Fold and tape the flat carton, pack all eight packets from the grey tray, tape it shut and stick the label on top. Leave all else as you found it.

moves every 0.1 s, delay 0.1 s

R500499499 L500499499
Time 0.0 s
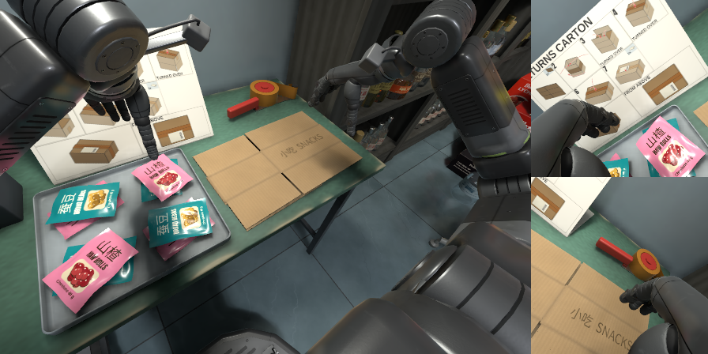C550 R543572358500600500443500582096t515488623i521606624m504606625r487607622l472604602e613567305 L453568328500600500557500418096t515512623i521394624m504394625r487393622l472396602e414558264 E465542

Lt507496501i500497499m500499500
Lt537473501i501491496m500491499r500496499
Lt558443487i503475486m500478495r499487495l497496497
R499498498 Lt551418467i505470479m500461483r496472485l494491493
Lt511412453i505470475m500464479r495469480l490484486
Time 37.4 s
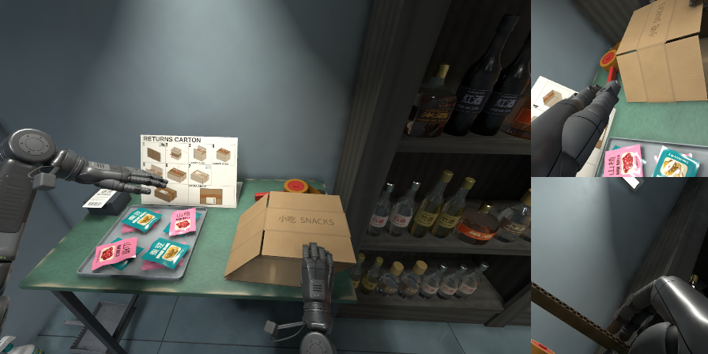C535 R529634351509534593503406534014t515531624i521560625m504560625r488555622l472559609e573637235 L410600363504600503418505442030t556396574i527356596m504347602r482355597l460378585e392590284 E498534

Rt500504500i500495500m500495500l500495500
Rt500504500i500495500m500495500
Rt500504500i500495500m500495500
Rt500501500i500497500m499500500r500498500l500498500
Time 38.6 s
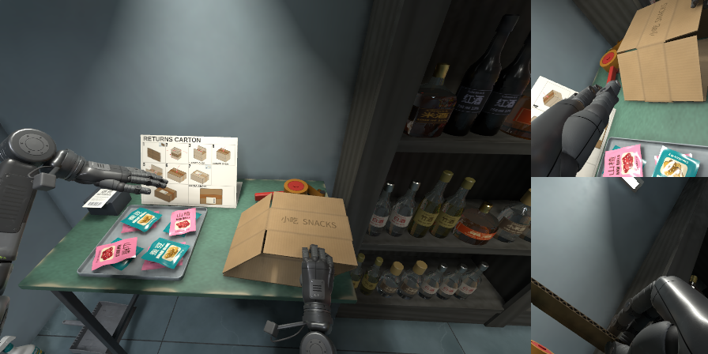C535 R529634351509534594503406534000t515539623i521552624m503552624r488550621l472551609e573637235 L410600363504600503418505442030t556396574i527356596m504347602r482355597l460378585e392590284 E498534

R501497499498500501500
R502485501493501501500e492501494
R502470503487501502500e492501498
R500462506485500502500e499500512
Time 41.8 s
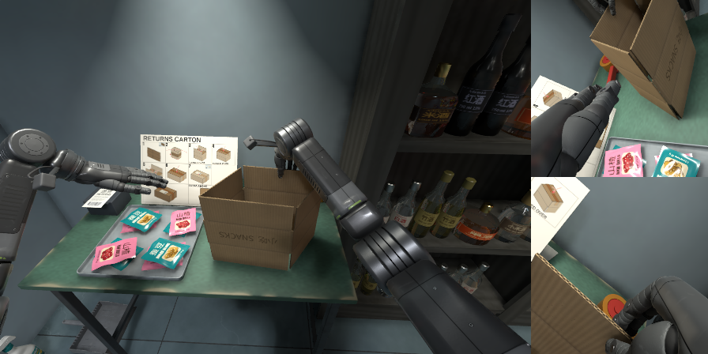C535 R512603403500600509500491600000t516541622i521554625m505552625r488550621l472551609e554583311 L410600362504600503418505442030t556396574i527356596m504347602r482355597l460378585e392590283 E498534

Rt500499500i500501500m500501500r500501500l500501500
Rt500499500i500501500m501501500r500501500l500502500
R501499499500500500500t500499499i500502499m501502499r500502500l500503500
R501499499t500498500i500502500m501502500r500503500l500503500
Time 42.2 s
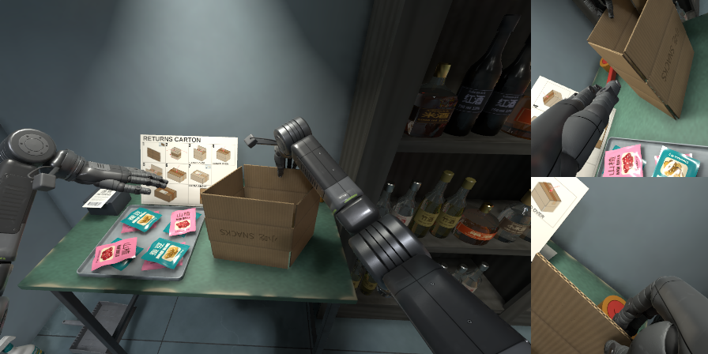C535 R512603405500600509500491600001t516539623i521556626m506554625r488551621l472553609e552580312 L410600362504600503418505442030t556396574i527356596m504347602r482355597l460378585e392590283 E498534

Rt500494500i500506500m500507500r500508500l500506500
Rt499486501i500511500m499512501r500514500l500517500
Rt499483501i500515500m499515500r500518501l500517500
Rt499487501i500513500m499514500l500513500
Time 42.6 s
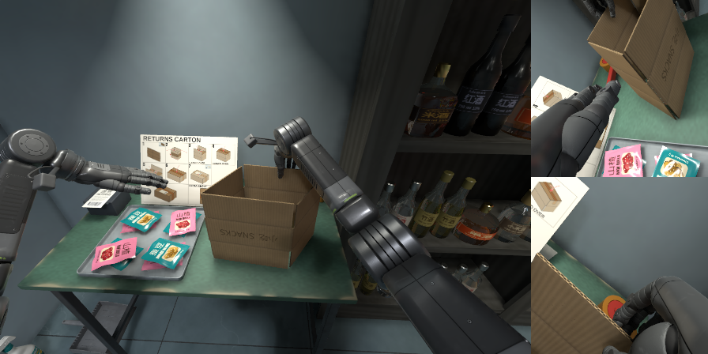C535 R512603405500600509500491600019t516530623i521564625m505563625r488562621l472564610e552580312 L410600362504600503418505442030t556396574i527356596m504347602r482355597l460378585e392590283 E498534

Rm499509500r500510501l501510500
Rr500505500
hold
Rt500499500
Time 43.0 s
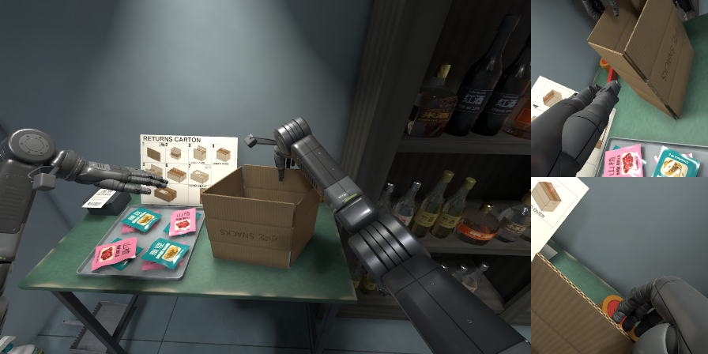C535 R512603405500600509500491600040t515520624i521574626m504574625r488575622l473577610e552580312 L410600362504600503418505442030t556396574i527356596m504347602r482355597l460378585e392590283 E498534

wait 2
R502496499
R504483498
R506468496
R507459495
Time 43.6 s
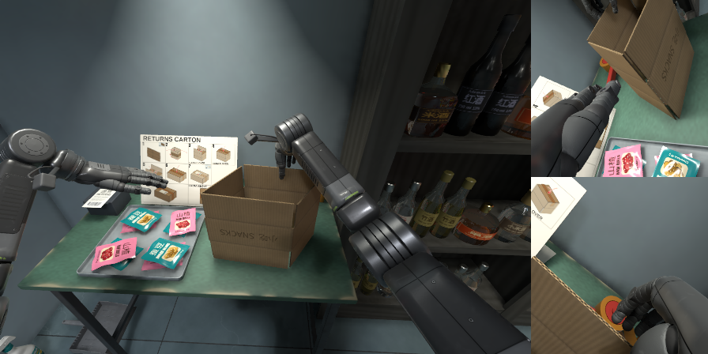C535 R513599405500600509500491600040t515519624i521574626m504574625r488575622l473577610e552579312 L410600362504600503418505442030t556396574i527356596m504347602r482355597l460378585e392590283 E498534

R507461495
R505474497
hold
hold
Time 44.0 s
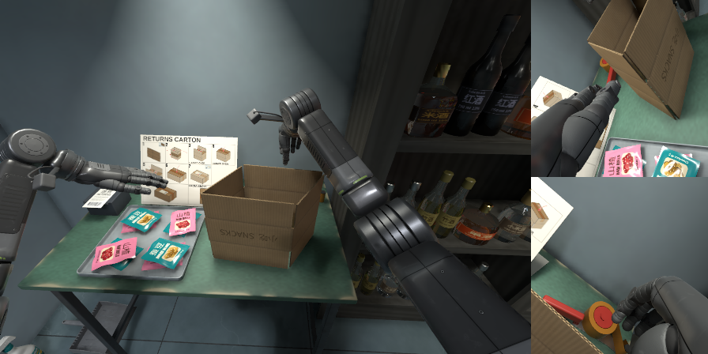C535 R515587404500600509500491600040t515519624i521574626m504574625r488575622l473577610e553573314 L410600362504600503418505442030t556396574i527356596m504347602r482355597l460378585e392590283 E498534

hold
hold
L502498498
R503499497 L503498498 B501501501
R505499497 L505499498 B502502501
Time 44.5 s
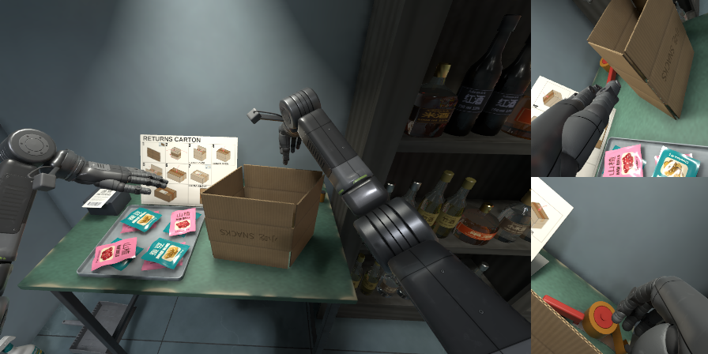C535 R515587404500600509500491600040t515519624i521574626m504574625r488575622l473577610e553573314 L410600362504600503418505442030t556396574i527356596m504347602r482355597l460378585e392590283 E498534

R508499496 L507499498 B503504502
R510499496500501500500 L508499498500501500500 B503505503
R511499494 L510499497 B504506504
R513499493500501500500 L512499496 B505506504
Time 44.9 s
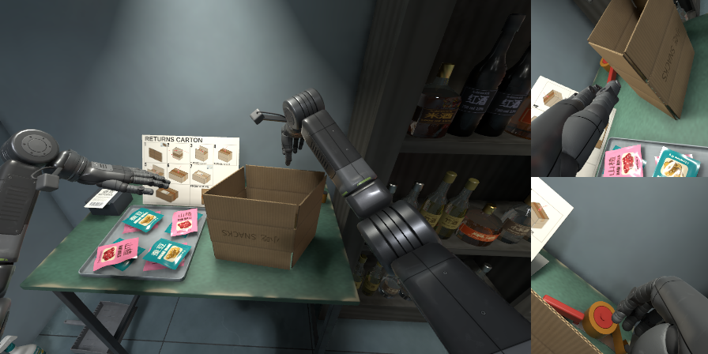C535 R518587403500600509501491600040t515519624i521574626m504574625r488575622l473577610e555575313 L412600362504600503418505443030t556396574i527356596m504347602r482355597l460378585e392591283 E498534

R515499492500501501500 L514499496500501500500 B506507505
R518499492 L516498496 B507509506
R519499491500501500500e517506497 L517498495500502500500 B508510506
R520499490500502499500e518506497 L517499495 B508511506
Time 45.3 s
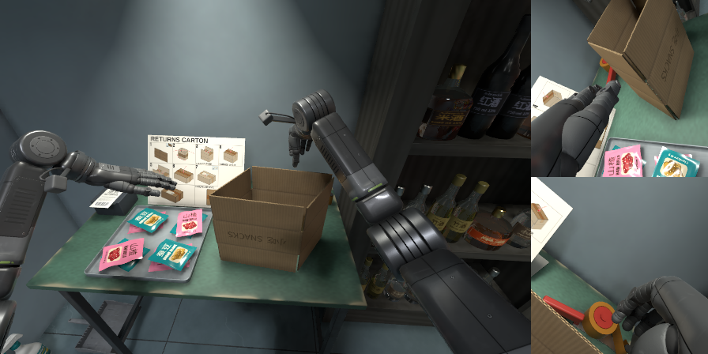C535 R523587400500600509502491600040t515519624i521574626m504574625r488575622l473577610e561578313 L418600360504600503417505444030t556396574i527356596m504347602r482355597l460378585e393593283 E498534

R520499489e518507496 L519499495500502500500 B509511507
R522500488499502500500 L521499494 B509512508
R523498488 L521498494500501500500 B510512508
R525499487500502500500 L522499494500502500500 B510513508
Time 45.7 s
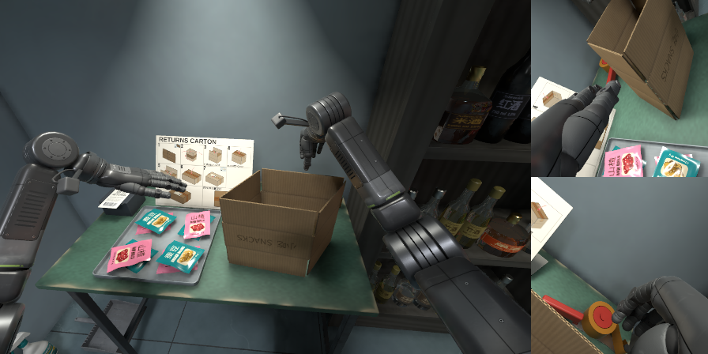C535 R531587396501600509504491600040t515519624i521574626m504574625r488575622l473577610e567581311 L424600359504600503416505446030t556396574i527356596m504347602r482355597l460378585e395595283 E498534

R525499487 L522498493 B510513508
R526499487500502500500 L523499493500502500500 B510514509
R525499486 L523499492500502500500 B511514509
R524499485500502500500 L523499492 B511514509
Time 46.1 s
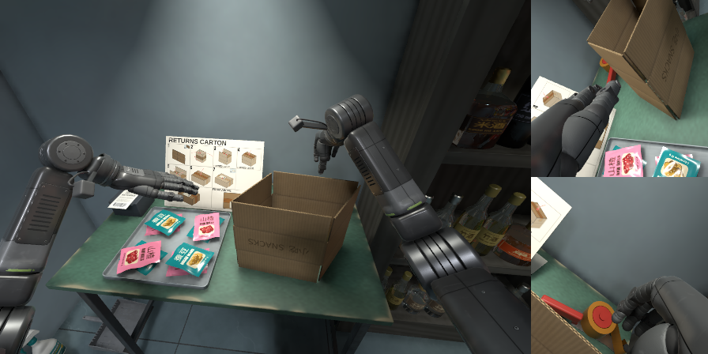C535 R541587391501600509506491599040t515519624i521574626m504574625r488575622l473577610e575585308 L433600357504600503415505448030t556396574i527356596m504347602r482355597l460378585e397597284 E498534

R525500486499502500500 L523499493500502500500 B511514509
R525499486499502500500 L523499493500502500500 B510514509
R525498485500502500500 L522499492500502499500 B510514509
R523498485 L521499491500502499500 B510514509
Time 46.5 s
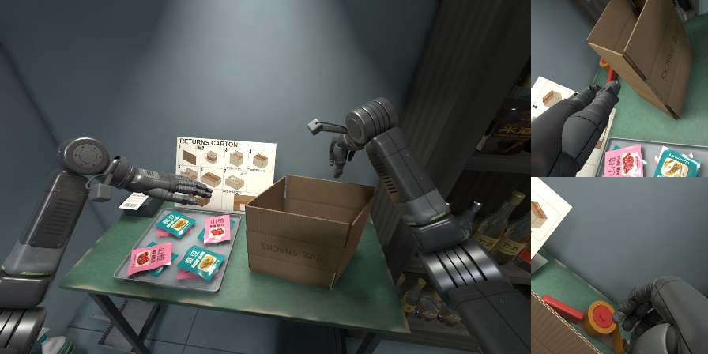C535 R550587386501600509509491599040t515519624i521574626m504574625r488575622l473577610e582588304 L442600354504600503414505450030t556396574i527356596m504347602r482355597l460378585e400599284 E498534

R522499486500502500500 L520498492 B510513508
R522499487 L520499493500502500500 B510513508
R522499487 L520499493 B510512508
R520499487500501500500 L518499493500501500500 B509511507
